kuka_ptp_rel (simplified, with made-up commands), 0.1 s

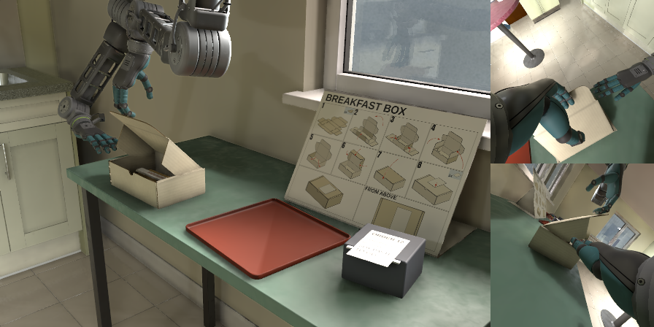R joints -15 30 -11 51 102 -81 -146, 144 -307 832, -3 45 -89, -6 89 45, 30, tips 55 104 75, 27 144 97, 4 153 102, -17 144 98. L joints 8 5 -94 107 -6 -98 108, 79 -144 1038, -38 -22 -90, -89 -17 42, 60, tips 15 -9 124, 21 -84 125, 4 -84 125, -12 -86 122. Torso joints 662. Base. Camera 507 1123 1330, -48 -81 -33, -86 51 0

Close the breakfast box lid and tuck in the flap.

R: PTP_REL {A1 0.03, A2 -0.79, A3 -0.32, A4 -0.01, A5 -0.52, A6 0.61, A7 -0.04}
R: GRIP(29.8)
L: GRIP(61.2)
